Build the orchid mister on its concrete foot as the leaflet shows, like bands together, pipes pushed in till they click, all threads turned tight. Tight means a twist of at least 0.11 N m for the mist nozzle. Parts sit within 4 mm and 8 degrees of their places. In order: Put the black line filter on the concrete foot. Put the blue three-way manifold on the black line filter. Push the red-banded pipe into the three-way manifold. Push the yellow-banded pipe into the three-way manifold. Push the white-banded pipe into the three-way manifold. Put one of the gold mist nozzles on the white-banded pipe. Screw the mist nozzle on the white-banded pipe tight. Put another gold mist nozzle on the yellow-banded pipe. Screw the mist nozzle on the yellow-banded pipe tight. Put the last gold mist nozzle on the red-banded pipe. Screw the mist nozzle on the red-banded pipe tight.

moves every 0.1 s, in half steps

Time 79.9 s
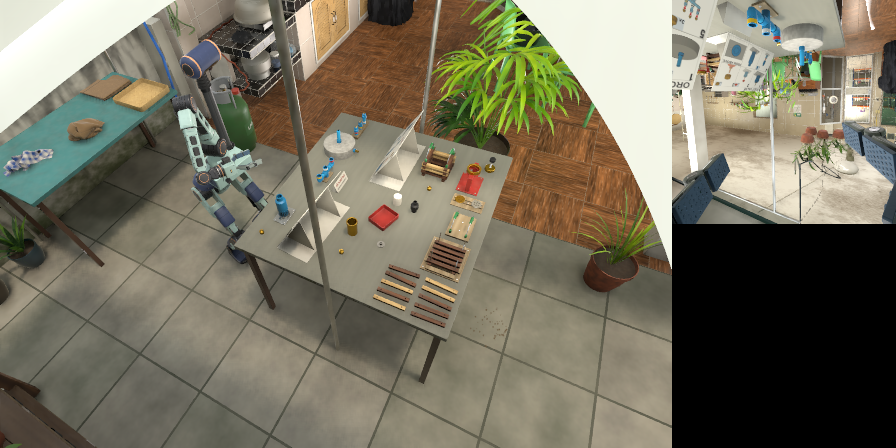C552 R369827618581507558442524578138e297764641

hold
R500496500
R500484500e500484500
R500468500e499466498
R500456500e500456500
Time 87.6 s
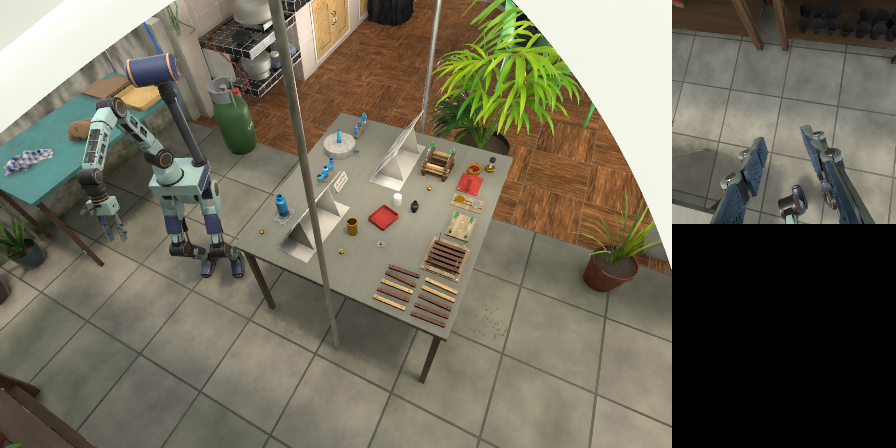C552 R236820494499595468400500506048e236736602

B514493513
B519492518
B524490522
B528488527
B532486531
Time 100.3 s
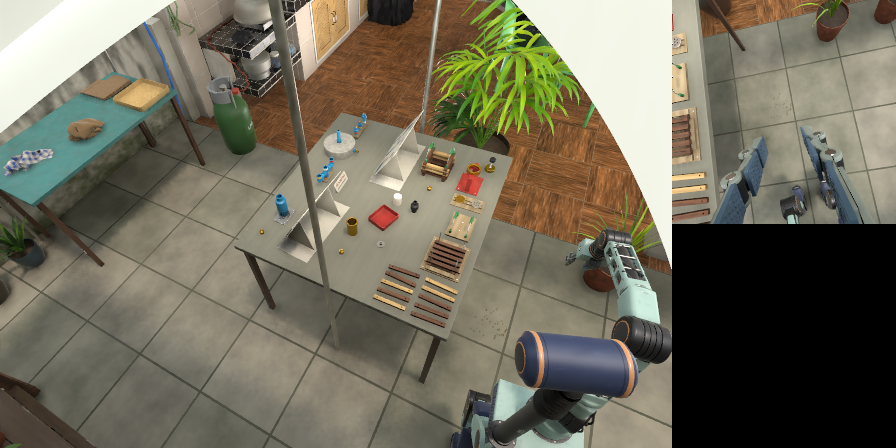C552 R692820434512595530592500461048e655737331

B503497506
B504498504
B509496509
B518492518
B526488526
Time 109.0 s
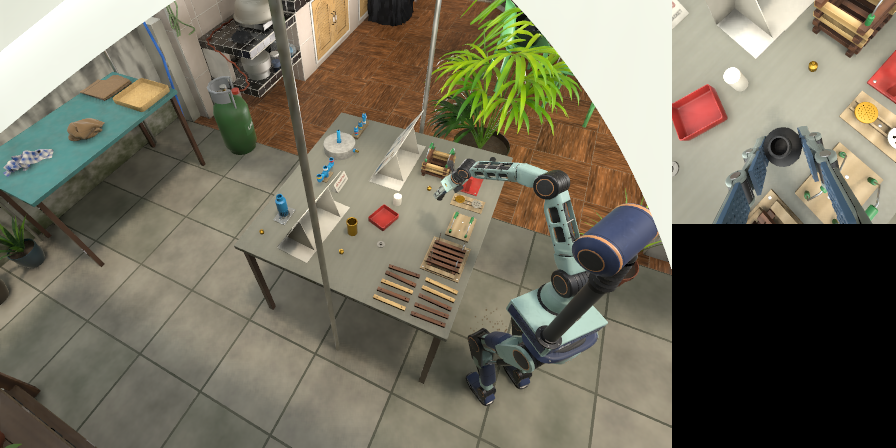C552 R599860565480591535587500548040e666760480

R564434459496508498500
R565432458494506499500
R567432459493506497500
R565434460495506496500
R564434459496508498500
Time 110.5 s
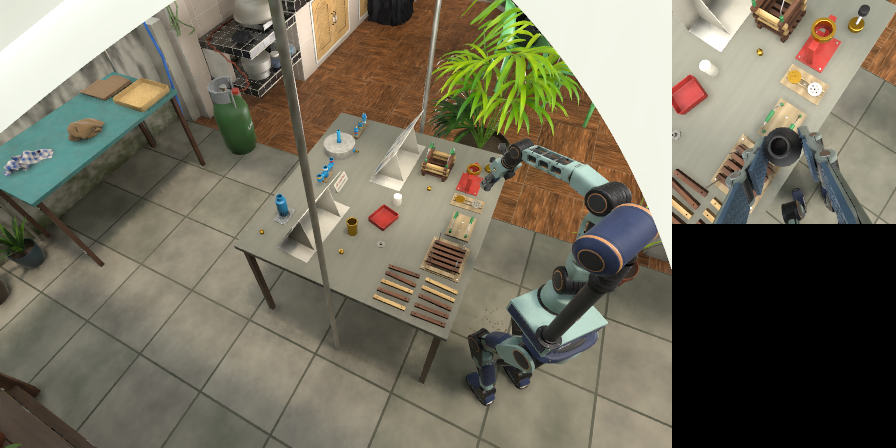C552 R639819540489594531594500535040e683736440

hold
B499501500
B497503502
B493506506
B488510510
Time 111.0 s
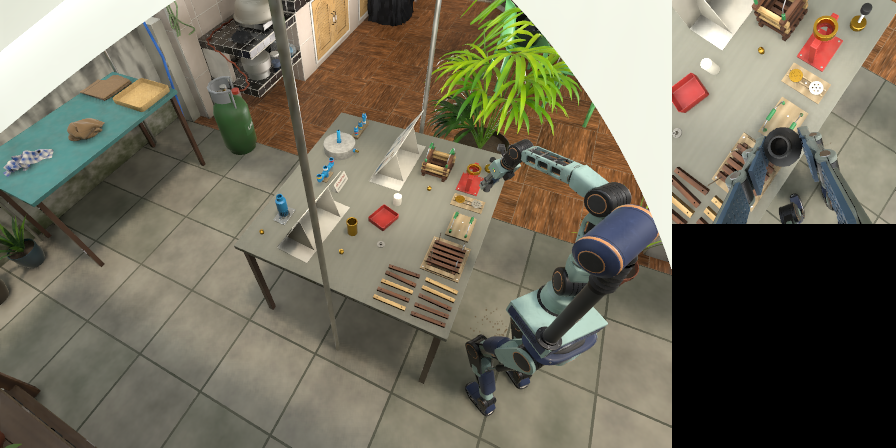C552 R637820538488594531593500536040e682736438

B482515514
B477519518
B473522521
B469526525
B465528528
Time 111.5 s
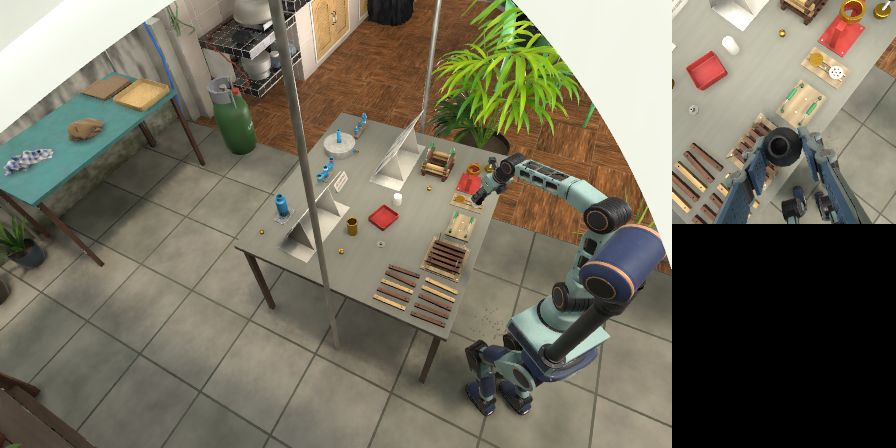C552 R623819518486594530590500543040e675736422

B462531530
B459533532
B458534533
B457535534
B456536535
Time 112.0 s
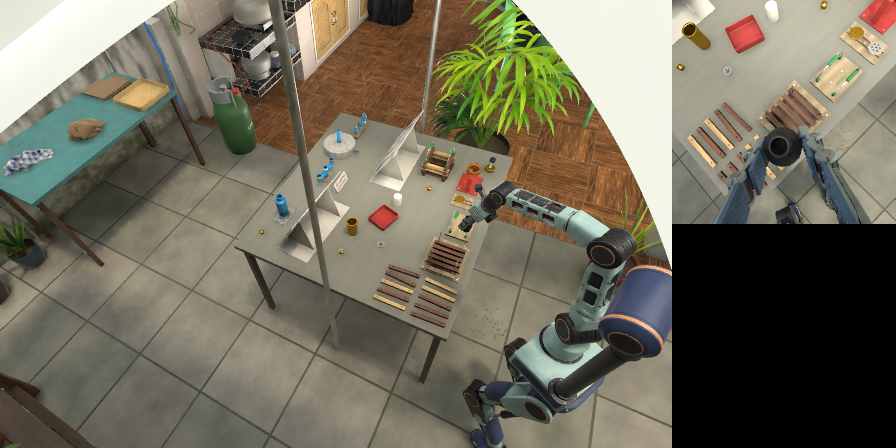C552 R604819486483594529585499552040e665736392

B455536535
B456535535
B458533533
R501502502498500501500 B460533532
R500500500 B463531530
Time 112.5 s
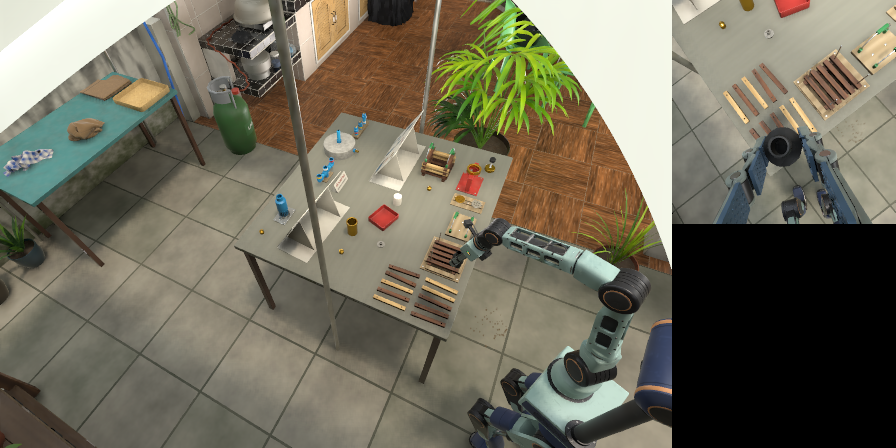C552 R586819444479594526578499563040e659736360

B465529528
B468525525
B473522521
B477519518
B482515515
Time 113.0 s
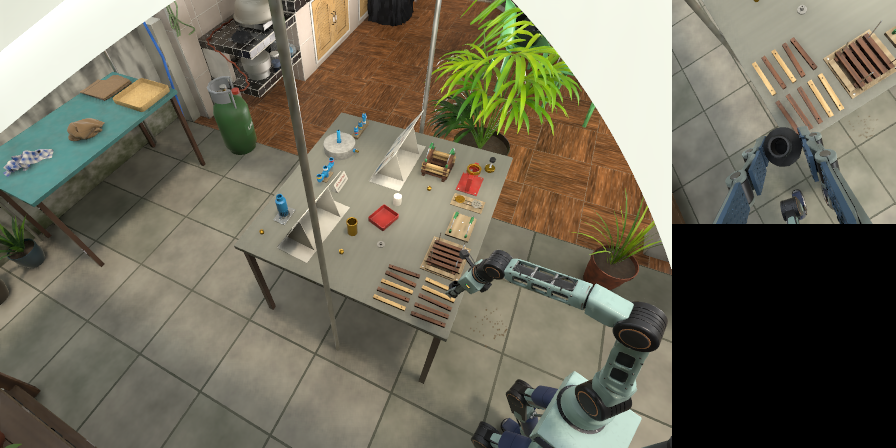C552 R576819411477594523571500571040e658736337

B487511511
B493507506
B498503503
B505503506
B513509515
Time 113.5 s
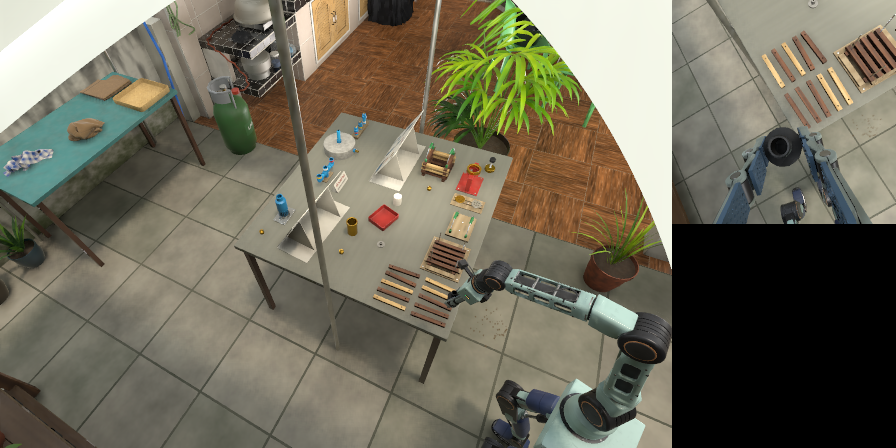C552 R574819403476594523569500572040e657736332

B522516526
B529522536
B535527544
B540532550
B545535556
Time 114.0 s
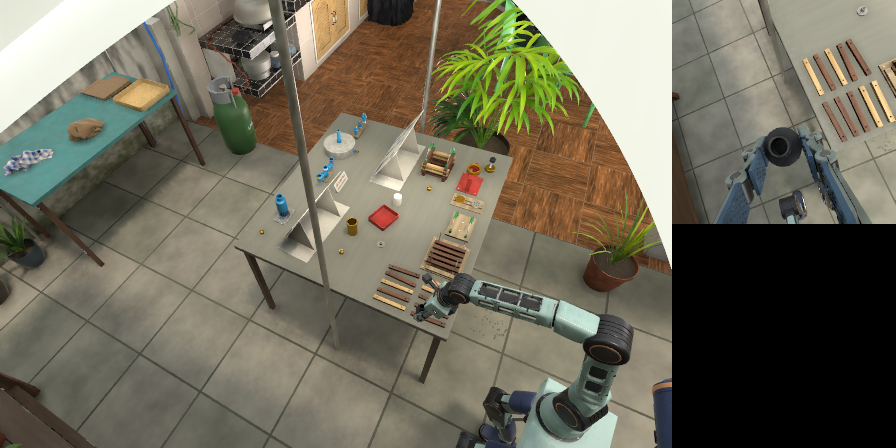C552 R540819389473594519557500582040e632736331

B547537559
B547537559
B545536557
B544534555
B540531550
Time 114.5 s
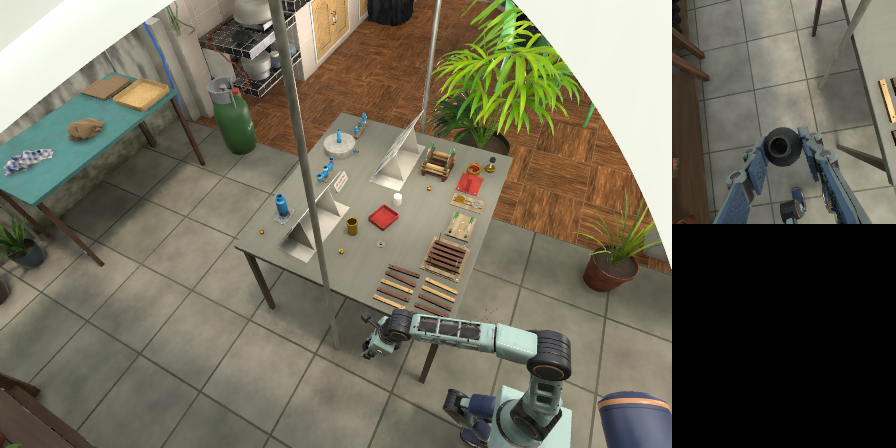C552 R493820359470594513538500592040e596736323

B535527544
B528521535
B520515526
B513510516
hold
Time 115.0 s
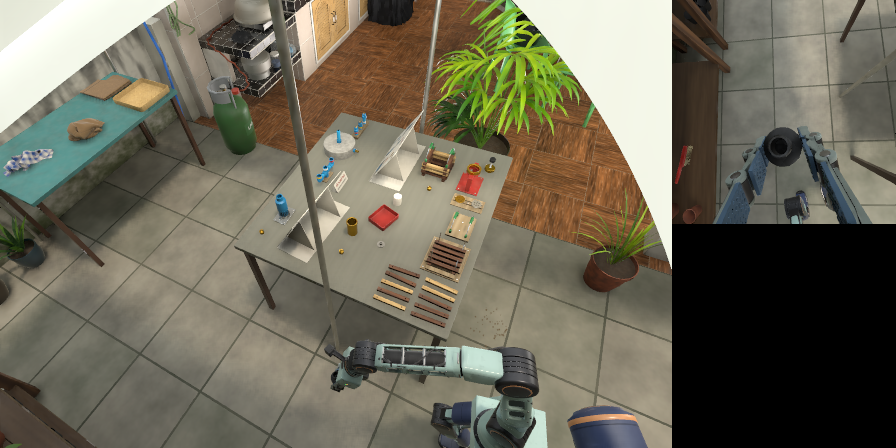C552 R470820337468594509526500596040e577736314

B503501499
B507502496
B514505494
B519507492
B524509490
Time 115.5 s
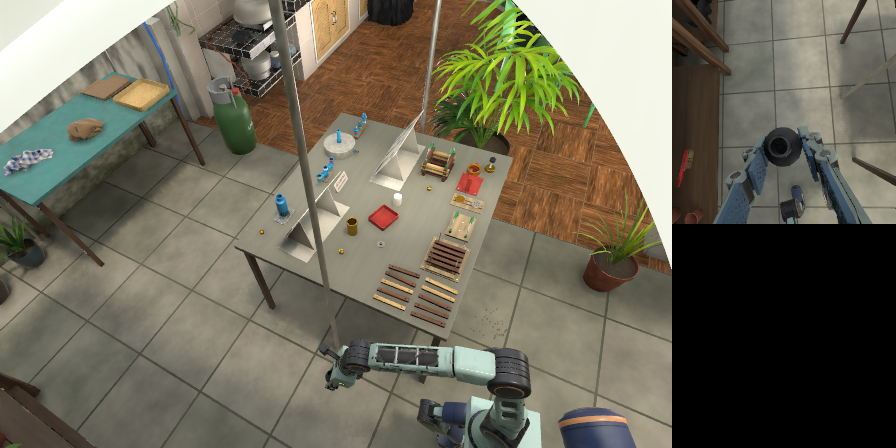C552 R465819339468594509528500596040e572736314

B529511488
B534513486
B539515484
B543516482
B547517480
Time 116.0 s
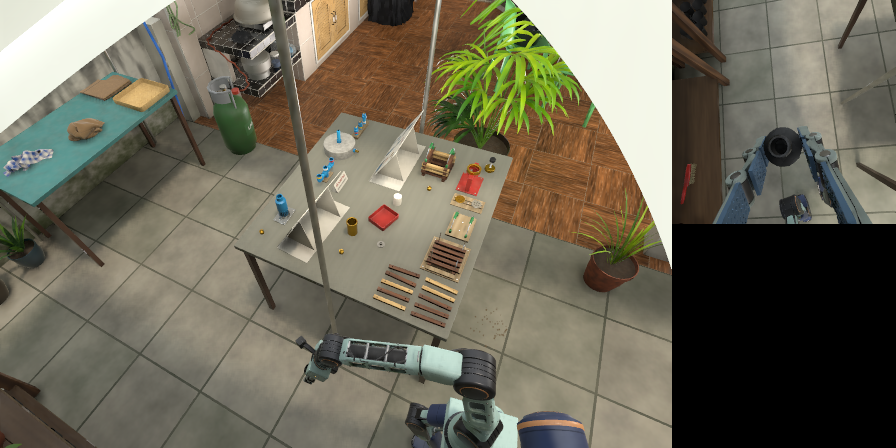C552 R449819344469594511533500595040e552736314

B551518478
B554519477
B557521476
B559522475
B562523473
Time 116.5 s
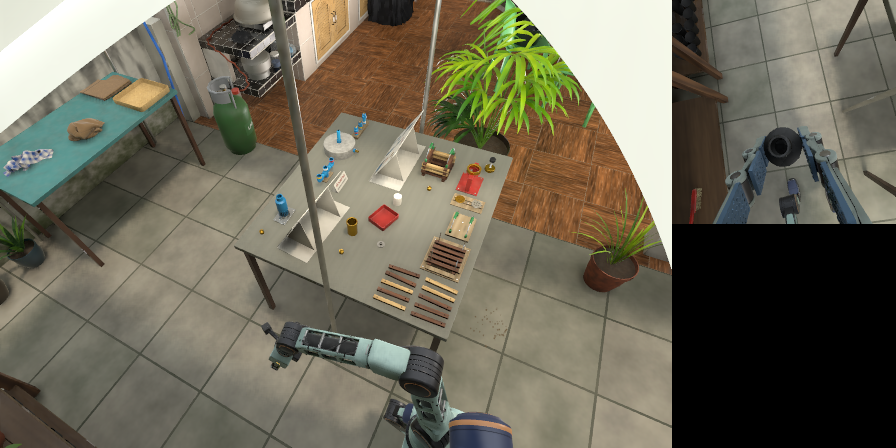C552 R422820356470594513541500591040e521736317

B565523472
B567523472
B567524472
B567524471
B569524471
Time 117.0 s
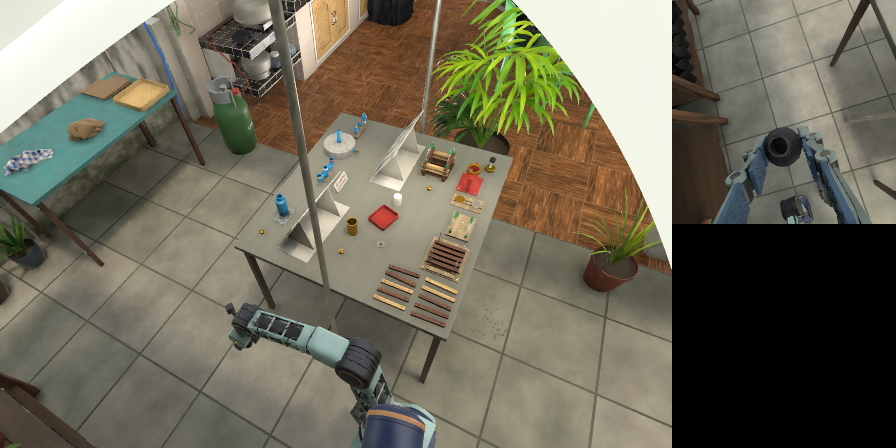C552 R390819373471594516550500586040e484736324

B569524471
B568524471
B567524471
B565524472
B564523473
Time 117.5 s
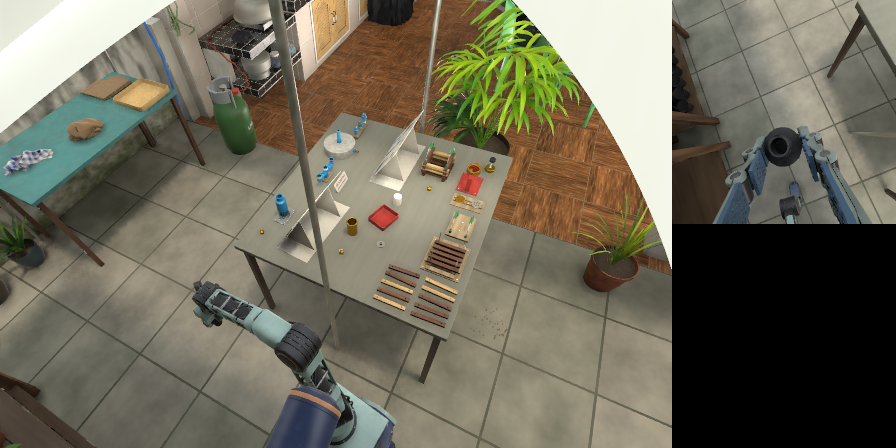C552 R360820394473594520560500580040e447736335

B562522474
B559521475
B556520476
B552519477
B549518479
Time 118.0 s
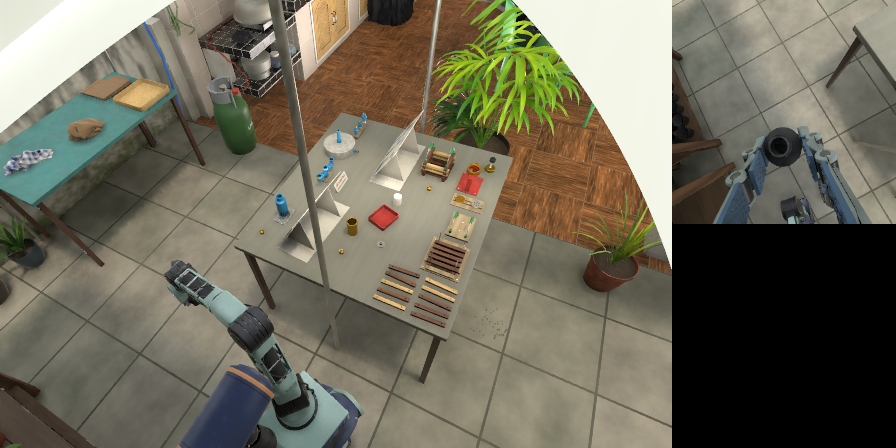C552 R333820418476594522568500573040e417736348

B546517480
B542516482
B537514484
R502498499 B532512487
B528510489
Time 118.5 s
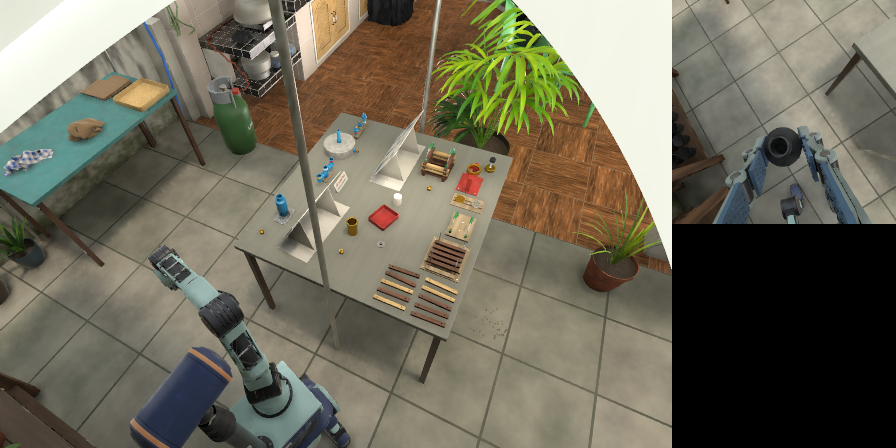C552 R318819434477594524573500569040e397736358

B522508490
B517507492
B512505495
B507503497
B503501499
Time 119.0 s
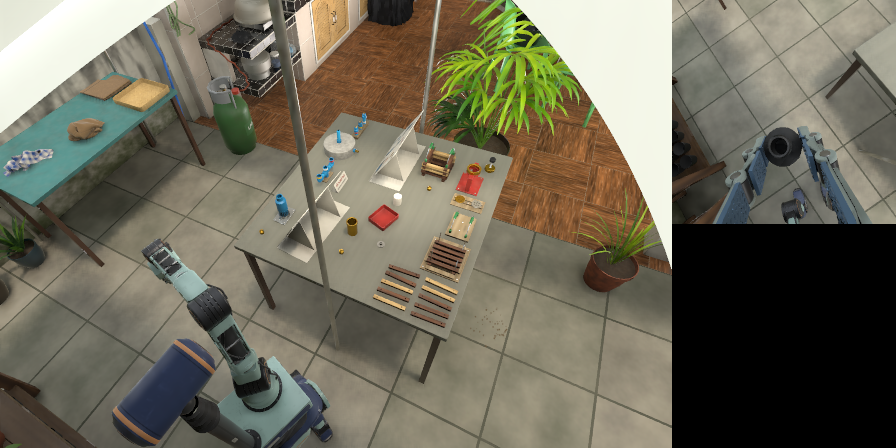C552 R312820440478594524574500567040e389736363

B504501498
B509503496
B515506494
B521508492
B525510489
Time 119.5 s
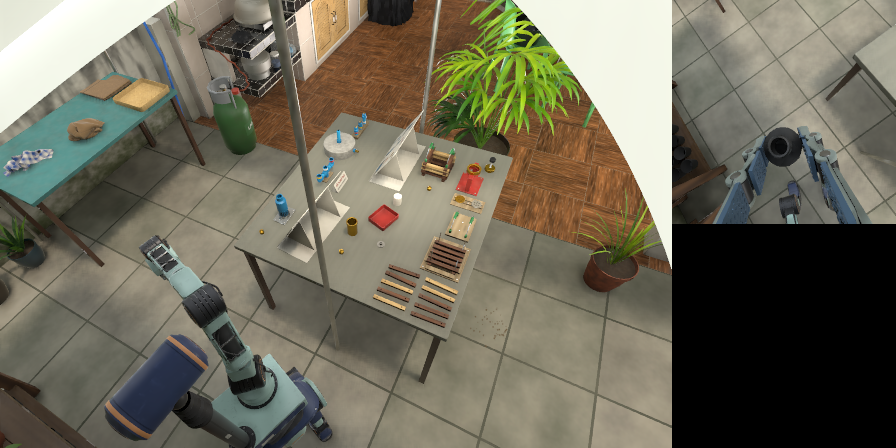C552 R308819445478594525576500566040e384736366

B530512487
B535514485
B540515483
B544516482
B549518480
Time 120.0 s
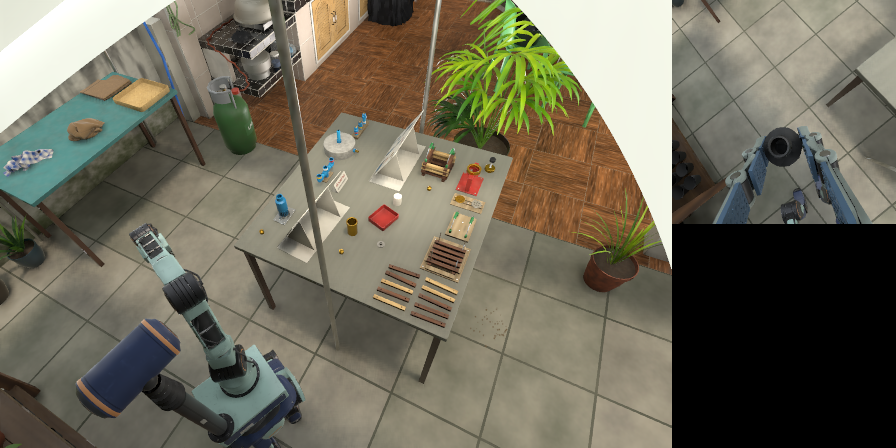C552 R296819460480594526579500561040e367736377

B552520478
B555520477
B558521476
B560522475
B563524473
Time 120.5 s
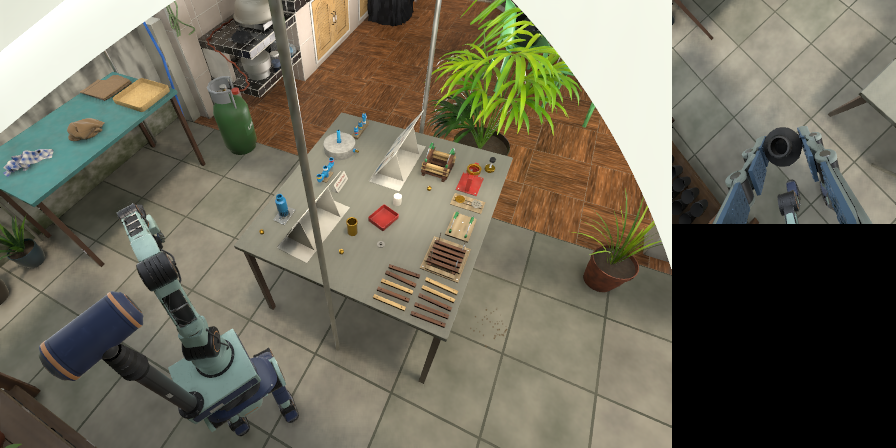C552 R280819483482594528584500554040e342736397

B565524472
B566524472
B567524472
B569525471
B569526471
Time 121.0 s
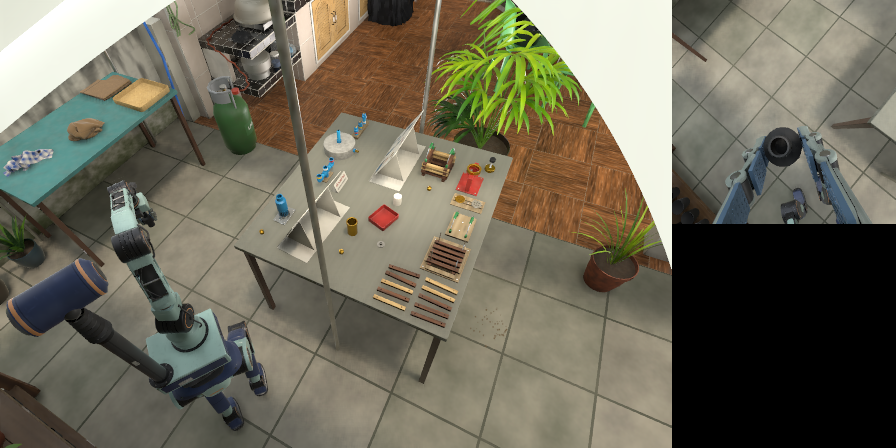C552 R261819518485594530590500544040e314736422

B567525472
B567525472
B566524472
B564523473
B562523474
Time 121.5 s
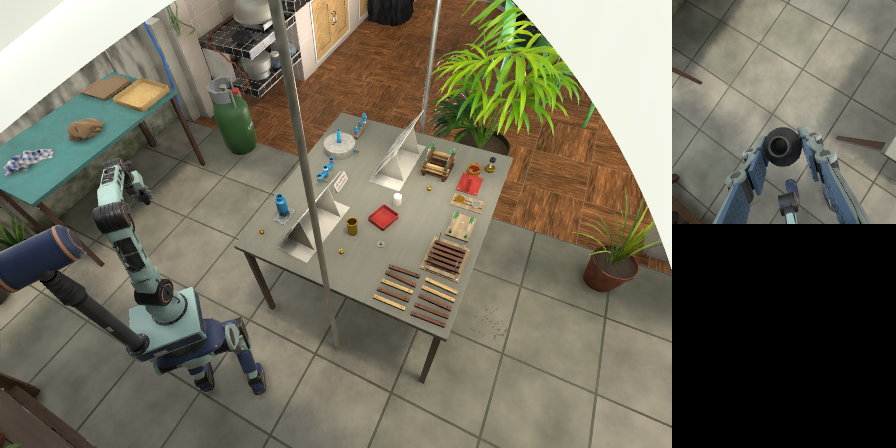C552 R247819552489594531594500534040e289736451

B560522475
B557521476
B554520477
B550519479
B546518481
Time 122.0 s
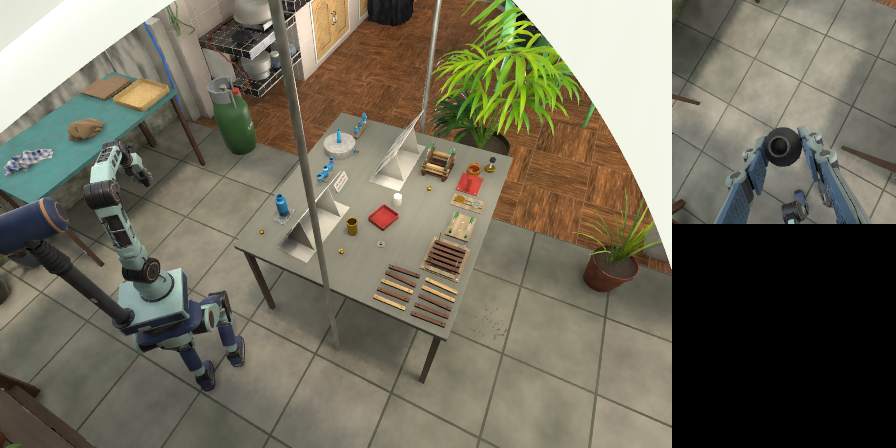C552 R238819581491594532597500525040e271736477

B542516482
B538514484
B534513486
B529511488
B523509490
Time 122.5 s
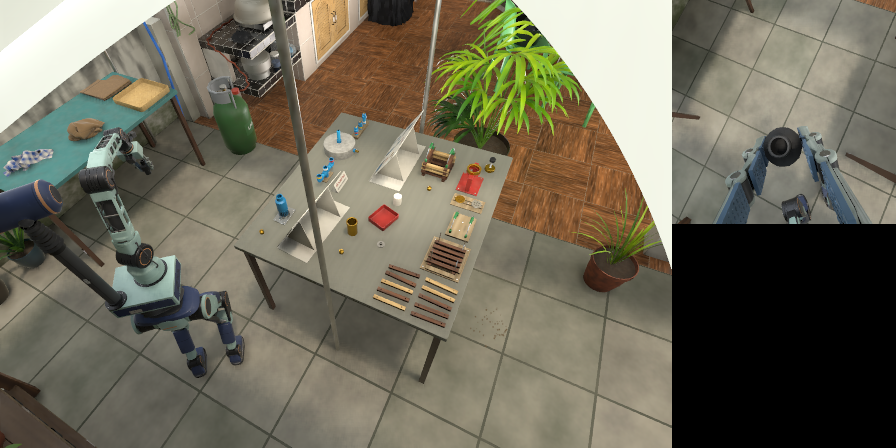C552 R234820600493594532598500520040e261736495

B518507492
B512505495
B507503497
hold
hold
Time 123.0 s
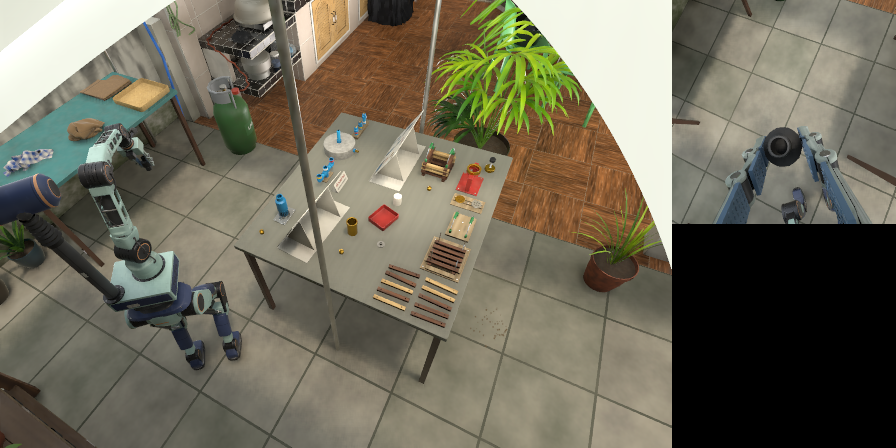C552 R233819607494594532598500518040e258736500

hold
B506504500
B518511500
B530518500
B535521500
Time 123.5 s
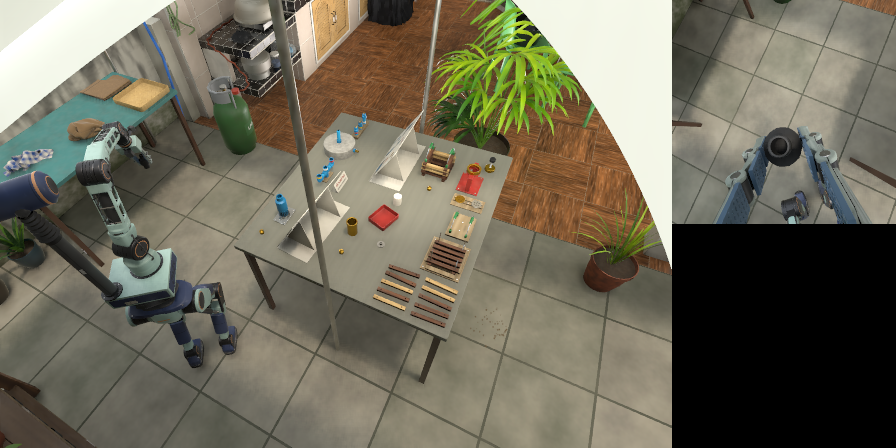C552 R229819611494594533598500518040e252736506

B531519500
B519512500
hold
hold
hold
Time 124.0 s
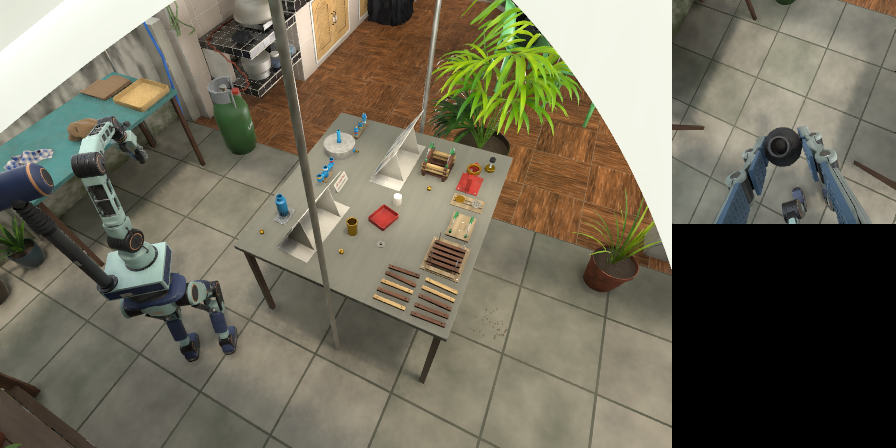C552 R220819620494594533598500518040e245736514

hold
hold
hold
hold
B502501498
B505503494
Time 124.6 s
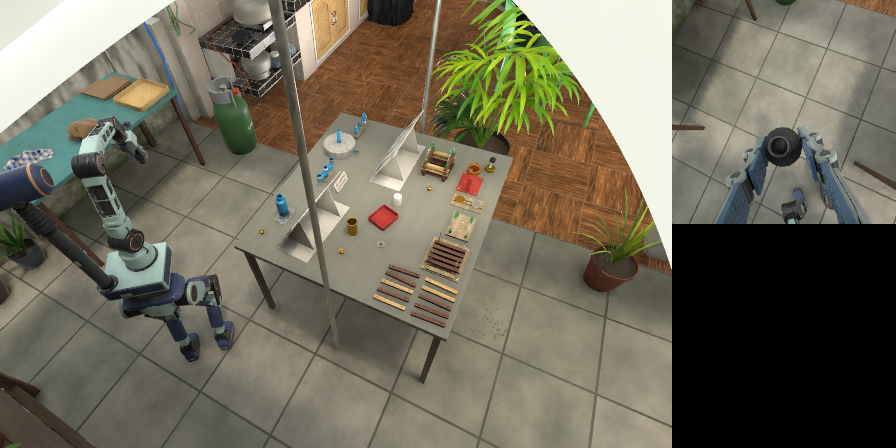C552 R221819620494594533598500518040e245736514

B509505490
B514506486
B518508482
B521510477
B524511473
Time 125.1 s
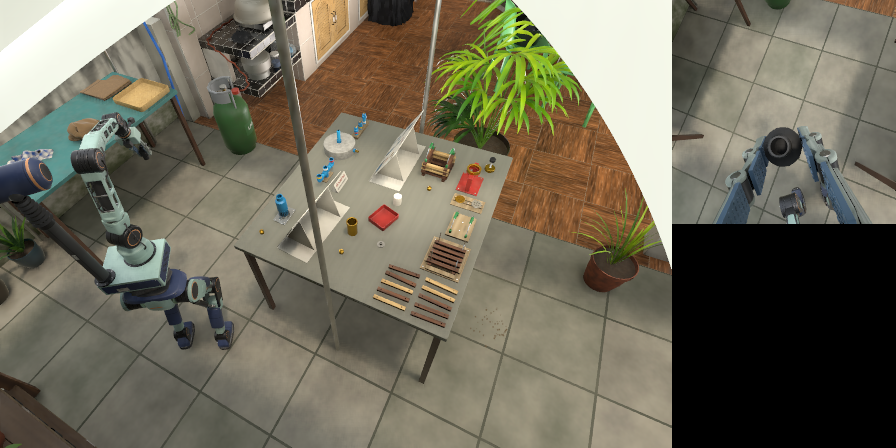C552 R223819628496594533599500513040e242736521

B528513470
B532514467
B535516463
B539517459
B542519455
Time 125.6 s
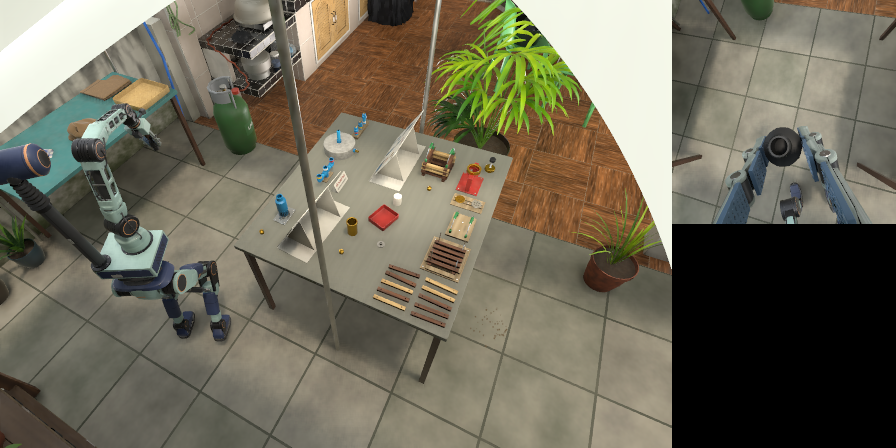C552 R233819647500594533600500498040e236736538

B545520452
B548521449
B551522446
B553522444
B556523441
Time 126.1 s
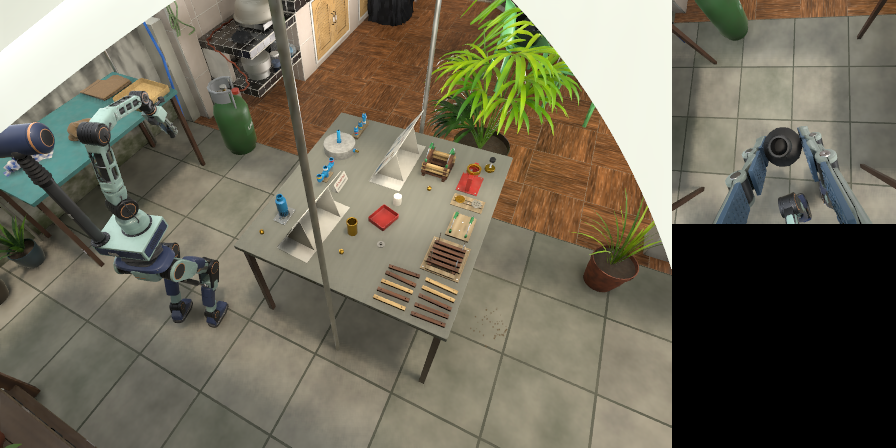C552 R250819672507594532598500478040e232736564

B557524440
B559525437
B561526435
B563527433
B566528431
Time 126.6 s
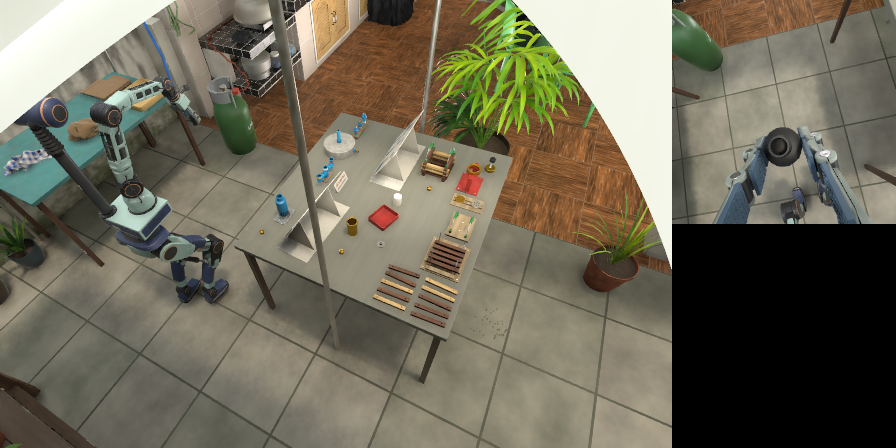C552 R278819696515594530589500455040e234736596

B567528430
B567527430
B568527429
B567528429
B569529427
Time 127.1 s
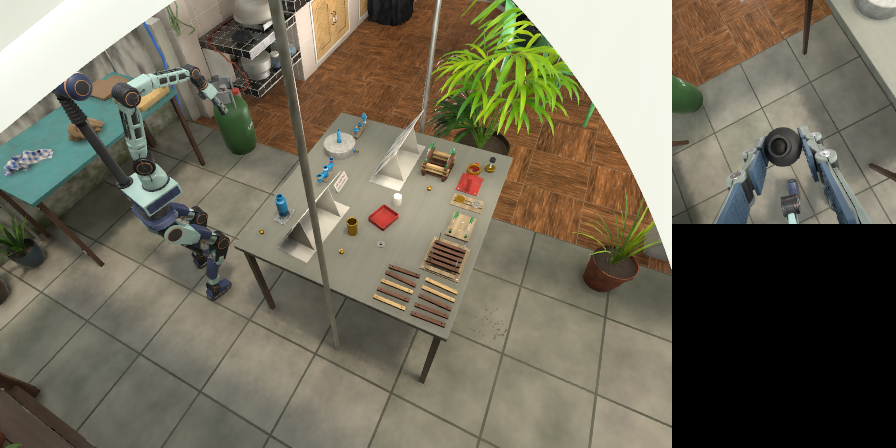C552 R311819713521594525576500435040e245736630

B568528428
B568528428
B568528429
B568528429
B567528429
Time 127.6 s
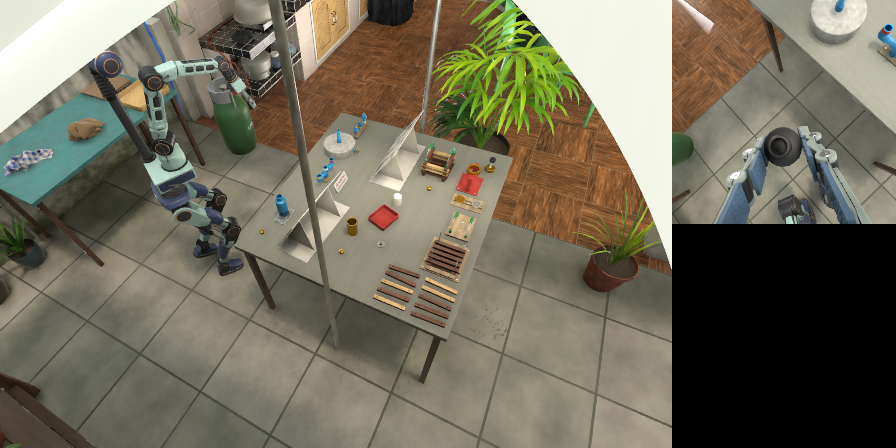C552 R352819722528594518555500416040e266736660

B565527431
B564526432
B563526434
B561526436
B559525438
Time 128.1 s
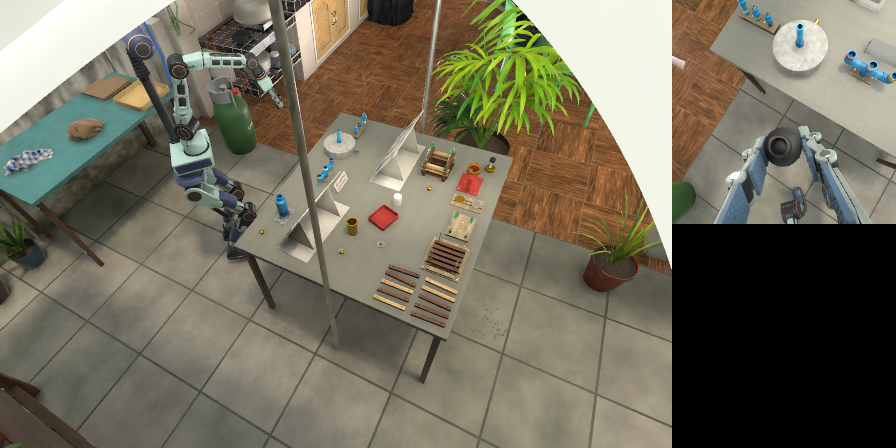C552 R395819719532594510529500404040e292736682

B556524441
B554523442
B552522445
B549521448
B546520451
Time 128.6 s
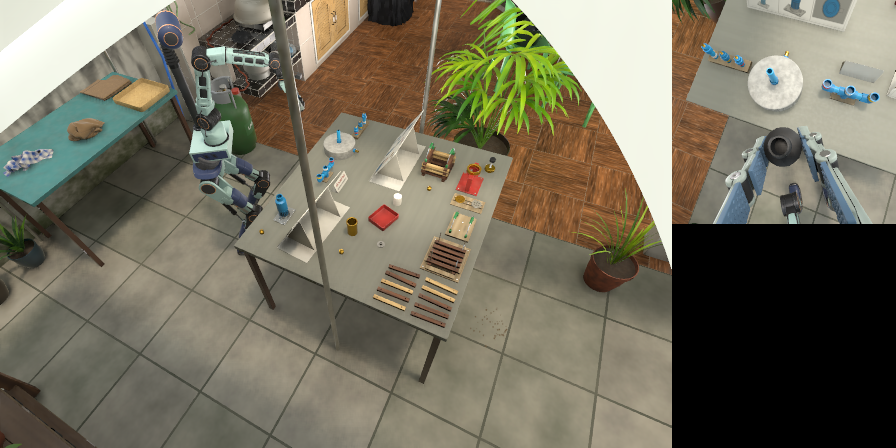C552 R423819710533594503510500400040e317736695

B543519454
B540518458
B537517461
B533515464
B529513469
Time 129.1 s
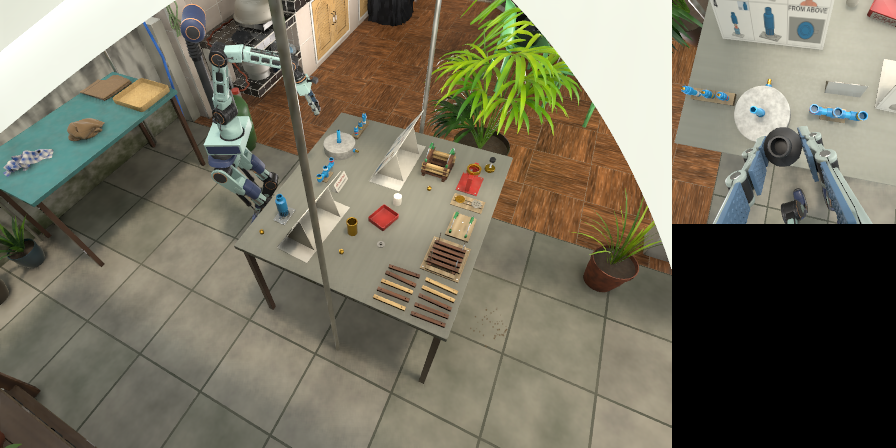C552 R447820697533594497492500400040e338736701

B526512472
B522511476
B518509480
B515507484
B511505488
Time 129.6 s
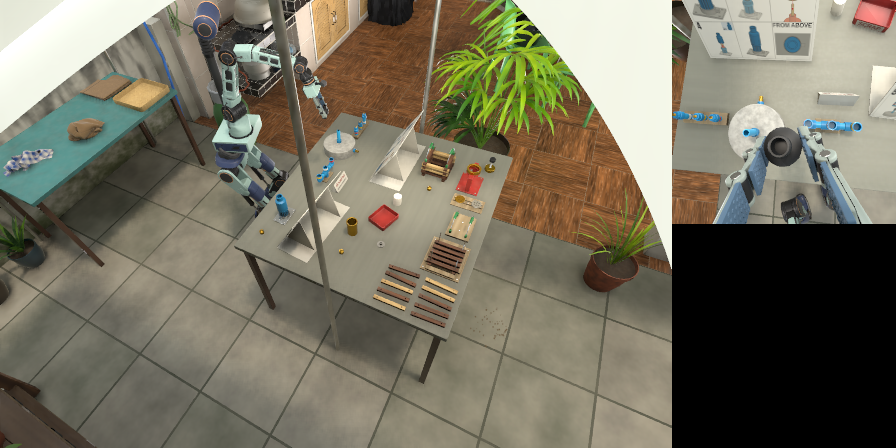C552 R457819690533594495483500401040e349736703

B507503492
hold
hold
hold
hold
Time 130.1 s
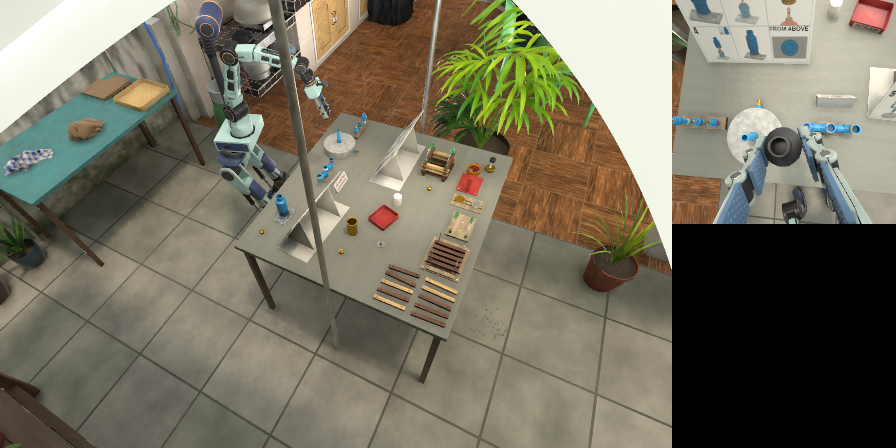C552 R459819688533594494482500402040e350736703

hold
R507520517499496498500
R515542536499492496500
R524558549499490496500
R526564555500488493500
